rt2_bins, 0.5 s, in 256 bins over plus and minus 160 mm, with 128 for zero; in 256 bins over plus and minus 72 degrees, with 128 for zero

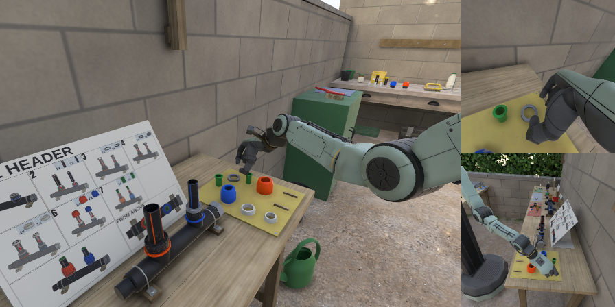R 804 -222 46, 25 36 -90, 81 -59 -1, 31, tips 21 22 131, 21 91 132, 8 53 89, -13 48 80. Base. Camera 287 359 475, 63 -65 -43, -71 -70 2

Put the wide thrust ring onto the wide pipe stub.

0 129 127 126 128 128 128 185 128 128 128 128 128 128 128 128 128 128 128 128 128 128 128
